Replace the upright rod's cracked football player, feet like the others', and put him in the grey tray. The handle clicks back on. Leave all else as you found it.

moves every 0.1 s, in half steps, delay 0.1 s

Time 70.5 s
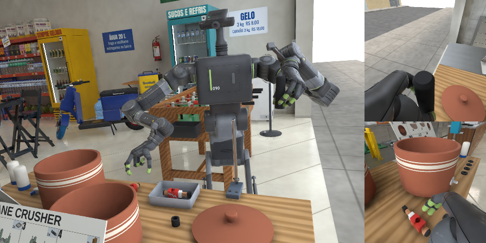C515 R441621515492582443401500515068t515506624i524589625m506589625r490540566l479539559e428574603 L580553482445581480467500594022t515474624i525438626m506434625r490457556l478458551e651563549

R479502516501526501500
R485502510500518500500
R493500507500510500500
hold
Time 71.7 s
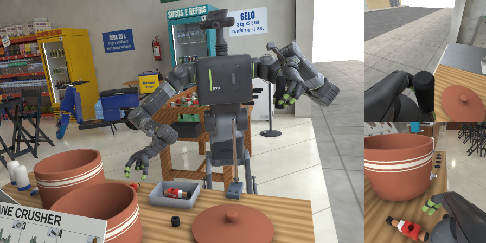C515 R438628513470582451414500552064t515508624i524587625m506587625r490540566l479539559e439583591 L580553482445581480467500594022t515474624i525438626m506434625r490457556l478458551e651563549

R488536478t500507500i500492500m500492500e520506480
R488532484t500511500i500489500m500489500
R489522488t500505500i500498500m500498500
R495512494t500499500i500499500m500499500
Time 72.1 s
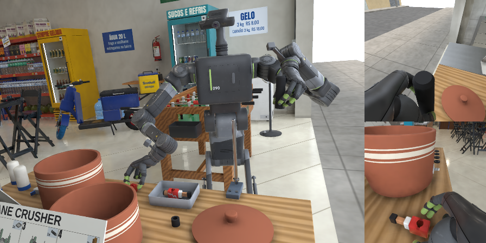C515 R436634509469582452416500554047t515516624i524578625m506578625r490540566l479539559e442584589 L580553482445581480467500594022t515474624i525438626m506434625r490457556l478458551e652563549

R499504499t500503500i500495500m500495500
Ri500495500m500495500
R501498501i500495500m500495500
Rt500504500i500495500m500495500
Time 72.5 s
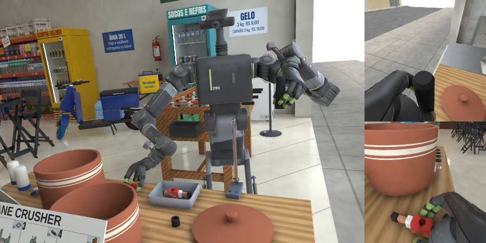C515 R436635508469582452416500554041t515518624i524574625m506574625r490540566l479539559e443585588 L580553482445581480467500594022t515474624i525438626m506434625r490457556l478458551e652563549

Rt500504500i500495500m500495500
Rt500504500i500495500m500495500
Rt500504500i500495500m500495500
Rt500504500i500495500m500495500
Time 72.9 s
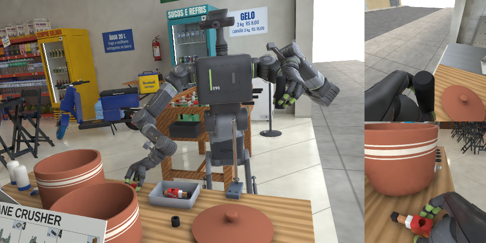C515 R436635508469582452416500554029t515523624i524568626m506568625r490540566l479539559e443585588 L580553482445581480467500594022t515474624i525438626m506434625r490457556l478458551e652563549

Rt500504500i500494500m500495500
Rt500505500i500494500m500495500
Rt500502500i500494500m500495500 Lt504482495i497511497m501506498
Rt500504499i500497499m500498499
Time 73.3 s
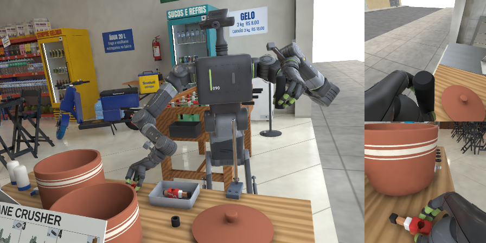C515 R436635508469582451416500554022t515525625i524562626m506563626r490540566l479539559e443585588 L580553482445581480467500594022t516474624i525438626m506434625r490457556l478458551e652563549

Rt501514496i499494497m500496497r500501498l500501498
Rt502523493i498491496m500492496r500500497l501500497
Rt502524492i498489496m499490496r500500497l501501497
R501494501i498488496r500500497l501501497
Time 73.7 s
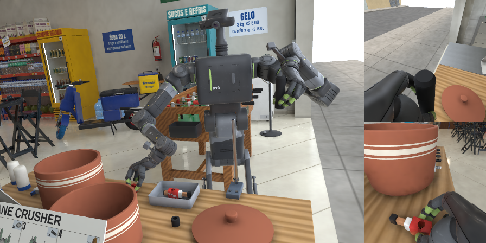C515 R436635508469582452416500554020t515528624i524562625m506563625r490540563l479539557e443585588 L580553482445581480467500594022t516473624i524438626m507434625r490457556l478458551e652563549

R501474501r500500497
R500450503t503522493r500500497l500500498
R499434501500488500500r500500497l500500498
R497434503500476500500
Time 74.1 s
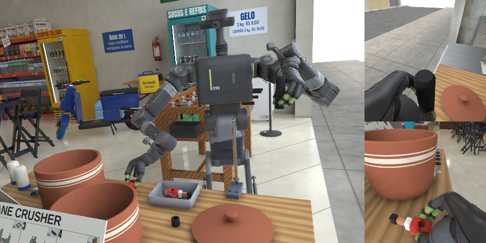C515 R436627508471582451414500551020t515528624i524562625m506562625r490540560l479540554e440582589 L580553482445581480467500594022t516473624i524438626m507434625r490457556l478458551e652563549

R496446504500468500500r500501497l500501498e454464530
R497460503500464500500e454462533
R497464503500462500500
R497464503500462500500r499501499l500501499 Lt502483495
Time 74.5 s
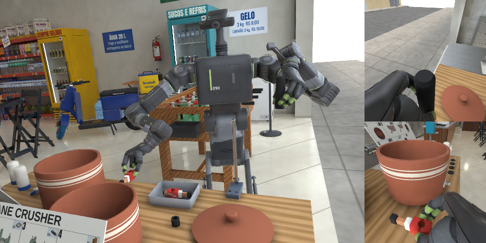C515 R435618508484582445404500528020t515528624i524562625m506562625r490541557l479541552e431575596 L580553482445581480467500594022t516473624i524438626m507434625r490457556l478458551e652563549

R498464504500462500500
R500464503500462500500
R501464501499462499500r500502499
R504462499499462499500
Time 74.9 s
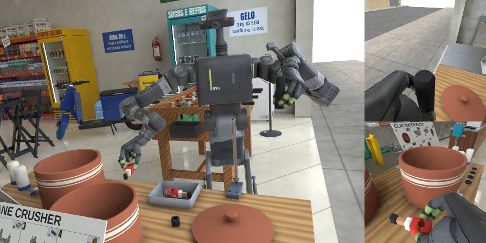C515 R436612508498582443400500504020t515528624i524562625m506562625r490542557l478542551e425569602 L580553482445581480467500594022t516473624i524438626m507434625r490457556l478458551e651563549

R510460499499462501500
R517458498499462501500
R529456496500462500500
R542452492500462500500
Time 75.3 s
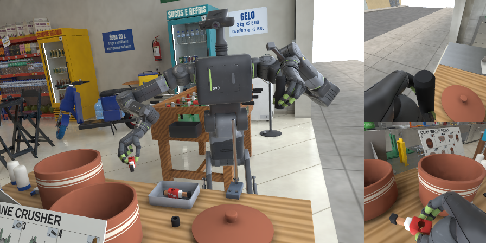C515 R440603507515582445404500473020t515528624i524562625m506562625r490543556l478542551e419559610 L580553482445581480467500594022t516473624i524438626m507434625r490457556l478458551e651563549

R564450488500464500500e496480493
R583448485500468500500
R596446481499470499500
R597446480499472499500
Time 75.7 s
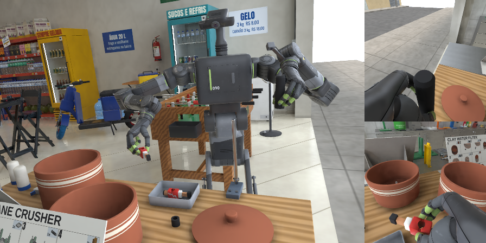C515 R456592504529582450413500450020t515528624i524562625m506562625r490543556l478542551e420557606 L580553482445581480467500594022t516473624i524438626m507434625r490457556l478458551e652563549

R596448481500474500500
R596448481500472500500
R596448481500472500500e525504438
R596446481500472500500e528500435
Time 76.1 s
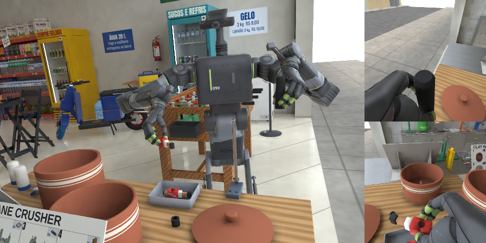C515 R477582500538582457425500434020t515528624i524562625m506562625r490543556l478542551e424560594 L580553482445581480467500594022t516473624i524438626m507434625r490457556l478458551e651563549

R596448481500472500500e534498433
R596448481500472500500e536498433
R597448483499472499500e541494431
R597448483499472499500
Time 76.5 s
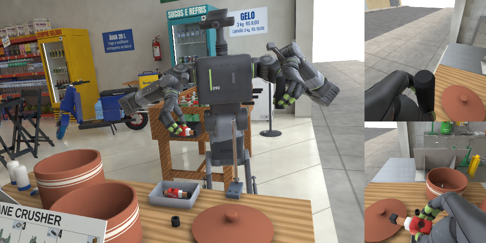C515 R498571496546582466440500420020t515528624i524562625m506562625r490543556l478542551e432559579 L580553482445581480467500594022t516473624i524438626m507434625r490457556l478458551e651563549

R596446481500472500500
R594448483500474500500
R594454491500476500500
R591462499499480499500e551482449
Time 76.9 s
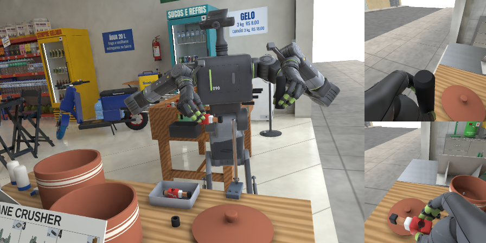C515 R516562493551582474455500411020t515528624i524562625m506562625r490543556l478542551e441557568 L580553482445581480467500594022t516473624i524438626m507434625r490457556l478458551e651563549

R586474512499486499500e549484456
R579486523500492500500
R573494531
R565500533
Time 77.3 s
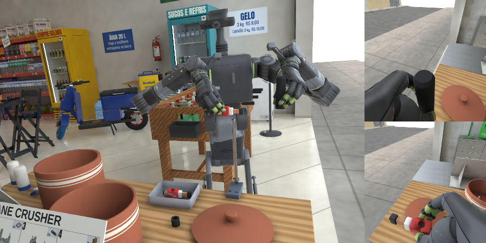C515 R536558496553582479463500407020t515528624i524562625m506562625r490543556l478542551e454554557 L580553482445581480467500594022t516473624i524438626m507434625r490457556l478458551e652563549

R547510525
R525520516
R507514507
R500504503
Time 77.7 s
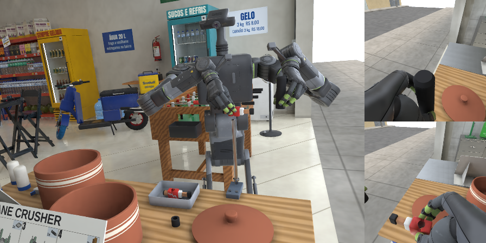C515 R543561500553582479463500407020t515528624i524562625m506562625r490543556l478542551e458557555 L581553482445581480467500594022t516473624i524438626m507434625r490457556l478458551e652563549

hold
hold
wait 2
R496498504
hold
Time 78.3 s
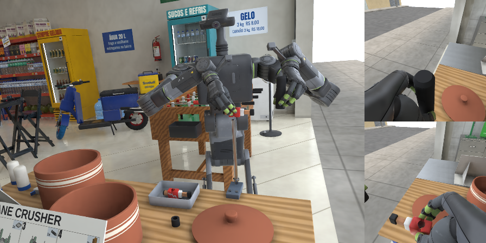C515 R543561500553582479463500407020t515528624i524562625m506562625r490543556l478542551e458557555 L580553482445581480467500594022t516473624i524438626m507434625r490457556l478458551e652563549

R496498504
hold
hold
hold
R496500498499500499500
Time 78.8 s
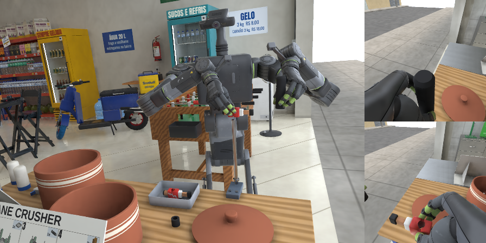C515 R542561500553582479463500407020t515528624i524562625m506562625r490543556l478542551e458557555 L580553482445581480467500594022t516473624i524438626m507434625r490457556l478458551e652563549

R493504498497500497500
R494508500
R497512503
R499516501
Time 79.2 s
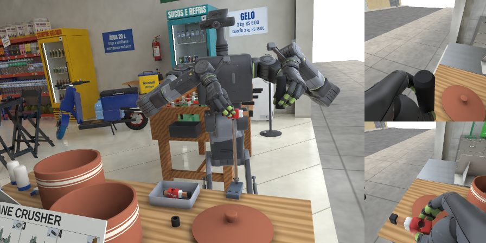C515 R541563499554581478463500407020t515528624i524562625m506562625r490543556l478542551e457559556 L580553482445581480467500594022t516473624i524438626m507434625r490457556l478458551e652563549

R499514501
R499508501
hold
hold
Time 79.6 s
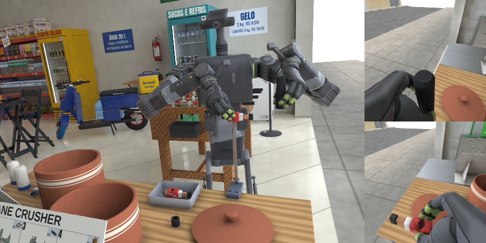C515 R541565499554581478463500407020t515528624i524562625m506562625r490543556l478542551e456560557 L580553482445581480467500594022t516473624i524438626m507434625r490457556l478458551e652563549

hold
R500514503
R500534503e492514509
R498550504
R498560504
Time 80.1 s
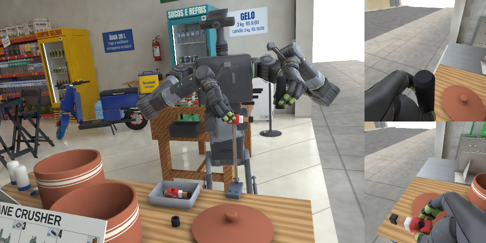C515 R541570499554581478463499407020t515528624i524562625m506562625r490543556l478542551e455563559 L580553482445581480467500594022t516473624i524438626m507434625r490457556l478458551e652563549

R500574503i498487496m500489495
R500584503
R497588503e494542529 Li499510496m499507497
R498592504e494538529
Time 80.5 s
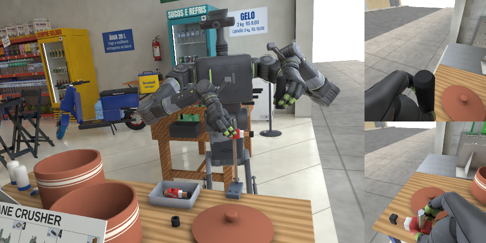C515 R541584499554581478463500407019t515528624i524562625m506562625r490543556l478542551e455570563 L580553482445581480467500594022t516473624i524438626m507434625r490457556l478458551e652563549

R500592503e498538528
R500590503e503540527
R500590503e504540529
R500586503e507536526
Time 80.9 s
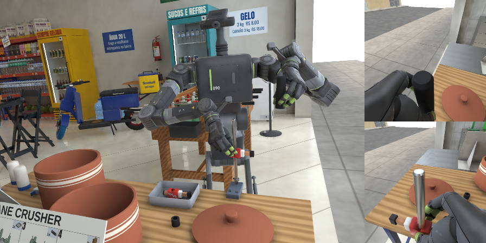C515 R541606499554581478463500407019t515528624i524562625m506562625r490543556l478542551e455580570 L580553482445581480467500594022t516473624i525438626m507434625r490457556l478458551e652563549

R500574503e506530522
R500556503e506522516
R500538503e505514512
R500524503e504510507
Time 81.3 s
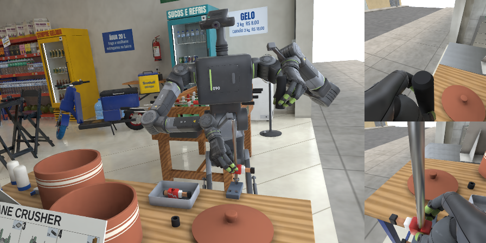C515 R541621499554581478463500407019t515528624i524562626m506562625r490543556l478542551e456585574 L580553482445581480467500594022t516473624i525438626m507434625r490457556l478458551e652563549

R499518501e503508506
R500514503e503506503
R500506503
hold
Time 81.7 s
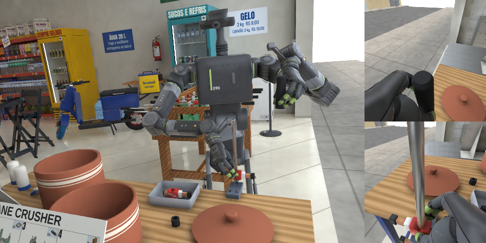C515 R541625499554581478463499407019t515528624i524562626m506562625r490543556l478542551e456586575 L580553482445581480467500594022t516473624i525438626m507434625r490457556l478458551e652563549

R500502503500500500500
hold
Rt502517495i498490497m500492497
R500500503t501506499i499497499m500497499
Rt500499500i500501500m500501500
Rt500499500i500501500m500501500
Rt500498500i500501500m500502500
Rt500498500i500502500m500502500
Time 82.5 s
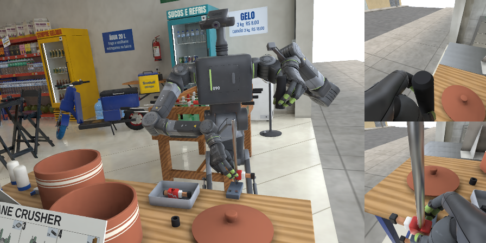C515 R541625499554581478463499407024t515526624i524564626m506564625r490543556l478542551e456586575 L580553482445581480467500594022t516473624i525438626m507434625r490457556l478458551e652563549

R497494503t500495500i500507500m500506500r500499501l500499501
R487478506t500490500i500514499m500511500r500500503l500500503
R471460510t500498500i500503500m500503500r500498506l501498505
R449448506500504500500t500496500i500504500m500505500r500499503l500499503
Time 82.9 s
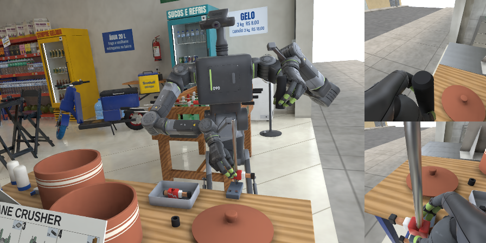C515 R539621500554581478463499407040t515519624i524575625m507573625r490542559l478541554e454584575 L581553482445581480467500594022t516473624i525438626m507434625r490457556l478458551e652563549

R431446495500508500500t500498500i500501500m500503500r500497504l501498504e450464510
R421462474500512500500t500491500i500508500m500509500r500498504e457466509
R418484456500518500500t500499500i500502500m500502500l501499503e471474507
R417500443500520500500t500495500i500505500m500505500 Lt504483495
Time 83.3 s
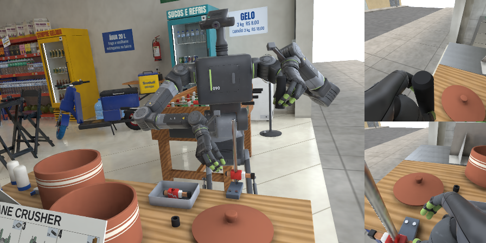C515 R523614495552581473455499411050t515514624i524578626m507579625r490539564l479539558e445578577 L580553482445581480467500594022t516473624i525438626m507434625r490457556l478458551e652563549

R417504440500522500500t500499500i500502500m500502500r500501501l500500501
R418508442500522500500t500495500i500506500m500506500r500501501l500500501
R417506440500522500500t500499500i500502500m500502500
R417506440501522501500t500495500i500505500m500505500r500500501e499488487
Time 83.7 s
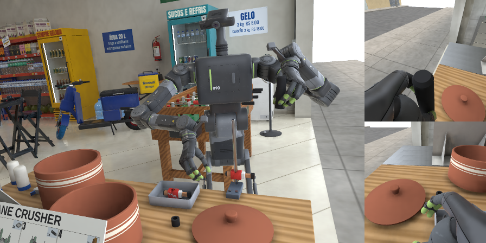C515 R507616483548581467443500418056t515512624i524582626m507582625r490540565l479539559e444577578 L580553482445581480467500594022t517473624i525438626m507434625r490457556l478458551e652563549

R420506440500522503500t500498500i500502500m500502500e504486483
R420506440499522501500t500495500i500504500m500504500
R420504440500522500500t500498500
R422506443500520500500t500496500i500503500m500503500
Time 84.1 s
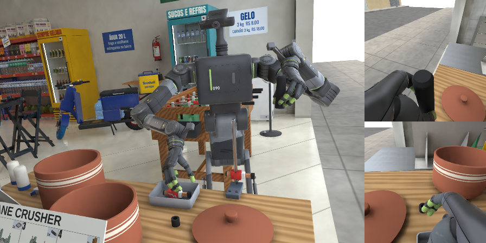C515 R488618468541582460430500429064t515507624i524586626m507586625r490540566l479539560e445574574 L580553482445581480467500594022t517473624i525438626m507434625r490457556l478458551e652563549

R428506446499520501500i500502500m500502500 Lt502484496i497511497
R441504458499516501500i500502500m500502500
R459502472501512501500
R481498488
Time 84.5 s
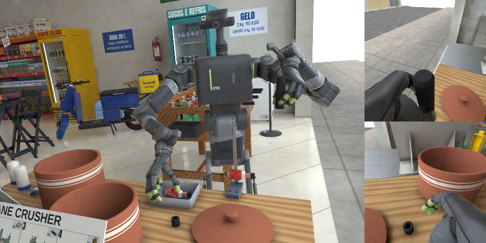C515 R475619458536582456422500437069t515505624i524589626m507589625r490540566l479539560e449573570 L580553482445581480467500594022t517473624i524438626m506434625r490457556l478458551e652563549

R495496497
hold
Lt501483495m500506498
hold
hold
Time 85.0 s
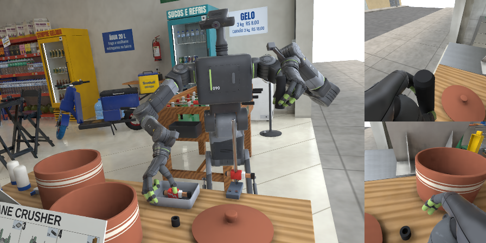C515 R474619458535582455421500438069t515505624i524589626m507589625r490540566l479539560e449573569 L580553482445581480467500594022t516473624i524438626m506434625r490457556l478458551e652563549

R501498501
hold
R501498501
hold
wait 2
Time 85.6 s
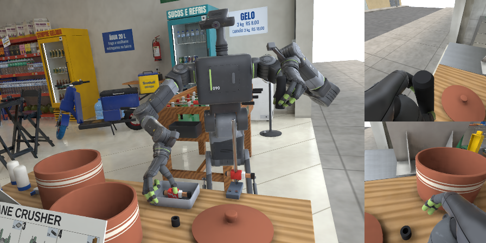C515 R475619458535582455422500438069t515505624i524589626m507589625r490540566l479539560e449573569 L580553482445581480467500594022t515473624i524438626m507434625r490457556l478458551e652563549

R507512493i500499500
R515530484t500502500m500498500
R523548474t500504500i499500500e544510474
R526554472t500508500i500498500m500496500r500501498l500501498e554510471
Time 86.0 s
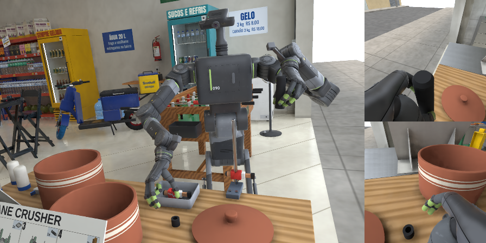C515 R477625454536582456422500438067t515506624i524588626m507588625r490540566l479539560e455574566 L580553482445581480467500594022t515473624i524438626m507434625r490457556l478458551e652563549

R524548473t500504500i500496500m500496500r500501500l501500500e555510472
R520540480t500504500i500494500m500493500
R514528485t500504500i500490500r500500501l500500501
R509520489i500496500m500495500
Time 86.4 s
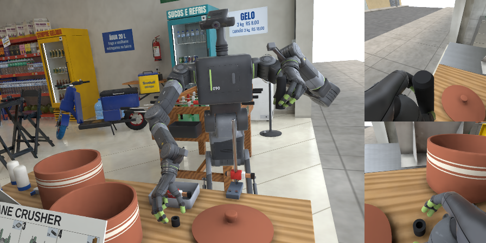C515 R482635449536582456422500438054t515512624i523582626m507581625r490541566l479539560e465576561 L580553482445581480467500594022t515473624i524438626m507434625r490457556l478458551e652563549

R503512495t500504500i500495500m500495500
R501504499t500504500i500495500m500495500
Rm500495500
Rt500504500i500494500m500495500
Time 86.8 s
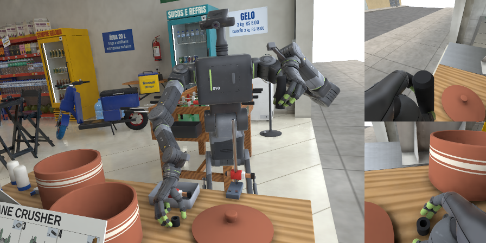C515 R483637448535582455422500438043t515517624i524575626m507575625r490541566l479539560e468576560 L580553482445581480467500594022t515473624i524438626m507434625r490457556l478458551e652563549

Rt500504500i500494500m500495500
Rt500504500i500494500m500495500
Rt500504500i500493500m500495500
Rt500504500i500493500m500495500
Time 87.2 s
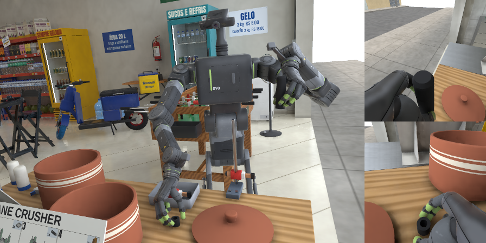C515 R482637448535582455422500438032t515521624i524568626m507569625r490541566l479539560e468576560 L580553482445581480467500594022t515473624i524438626m507434625r490457556l478458551e652563549

Rt500504500i500493500m500495500
Rt500505500i500493500m500495500
Rt499505500i500493500m500495500
Rt499500500m500495500
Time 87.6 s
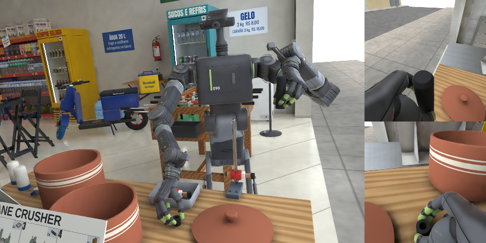C515 R482637448535582455422500438022t515525625i524560626m507563626r490541566l479539560e468576560 L580553482445581480467500594022t515473624i524438626m507434625r490457556l478458551e652563549

Rt500504499i500496498m500498499
Rt501510498i499495498m499497498r500500498l500500498
Rt502517495i499494497m499496497r500500497l501500497
Rt502517496m500495498
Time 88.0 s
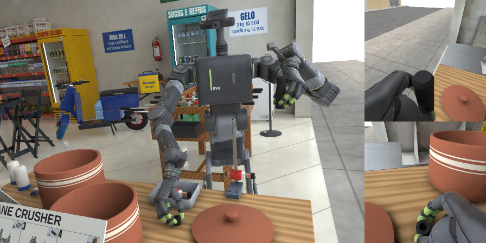C515 R482637448535582455422500438019t515526624i524559626m506562625r490541564l479539558e468576560 L580553482445581480467500594022t515473624i524438626m507434625r490457556l478458551e652563549

R500494503i498492498m500493498r500500497l501501497
R500474503i498491497r500500497
R500450503m499492497l500500498
R501422504r500500497l500500498
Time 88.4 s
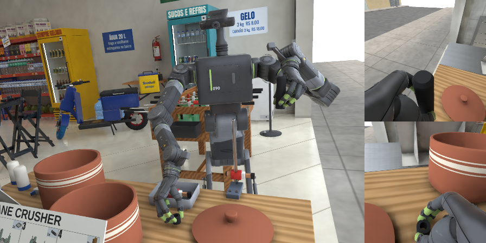C515 R483632448535582455421500438019t515527624i524558626m506562625r490541561l479540555e465575560 L580553482445581480467500594022t515473624i524438626m507434625r490457556l478458551e652563549

R505406509499498499500e457470503
R515398516499494499500r500501497l500501498
R523400525500490500500
R533406537500486500500
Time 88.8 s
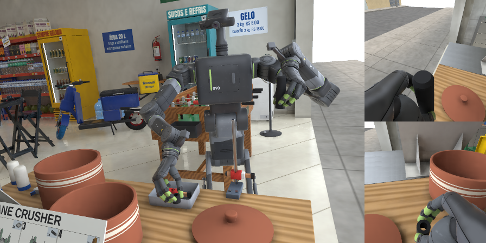C515 R485612451537582456424500435019t515527624i524558626m506562625r490541558l479541553e456570562 L580553482445581480467500594022t515473624i524438626m507434625r490457556l478458551e652563549

R541412546500484500500r499501498l500501498
R548420551500482500500e465474512
R552424555500480500500e468472510
R553428557501480499500
